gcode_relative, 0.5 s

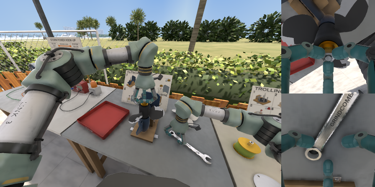R 480 -166 18, 0 0 -100, -75 66 0, 47, tips 0 -32 133, 27 16 134, -27 16 133. L 503 28 250, -1 0 -100, -41 -91 0, 14, tips 0 15 132, 13 -7 132, -13 -7 132. Base. Camera 117 8 535, 85 9 -52, 10 -100 0

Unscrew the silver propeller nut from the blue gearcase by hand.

T1 G91 G1 X49.1 Y-33.6 Z79.0 A0.0 B0.0 C0.0 S69.4
T1 M100 (thumb) 0.0 -8.3 10.4
T1 M100 (index) 6.2 2.7 9.0
T1 M100 (middle) -7.0 4.0 9.0
T2 G91 G1 X0.0 Y-0.8 Z0.3 A0.0 B0.1 C59.6 S0.0
